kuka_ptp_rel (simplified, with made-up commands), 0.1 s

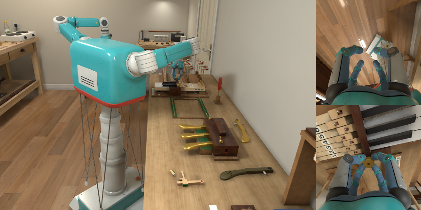R joints 97 30 -91 72 -76 77 162, 527 -73 942, 0 1 -100, 22 97 1, 22, tips 0 -17 123, 18 0 123, 0 18 124, -17 0 124. L joints 83 114 -69 126 -67 90 17, 301 444 1069, 1 0 -100, 96 -27 1, 36, tips 0 25 123, 25 0 123, 0 -24 123, -25 0 123. Torso joints 433. Base. Camera -738 -1110 1460, 66 63 -41, 70 -71 2

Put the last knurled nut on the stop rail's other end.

R: PTP_REL {A1 -0.45, A2 0.04, A3 0.84, A4 0.01, A5 -0.60, A6 0.55, A7 -11.63}
R: GRIP(25.4)
R: SET_thumb({thumb_x 0.0, thumb_y -1.7, thumb_z -0.7})
R: SET_index({index_x 1.6, index_y 0.0, index_z -0.4})
R: SET_middle({middle_x 0.0, middle_y 1.8, middle_z -0.3})
R: SET_ring({ring_x -1.8, ring_y 0.0, ring_z -0.4})
L: GRIP(36.2)
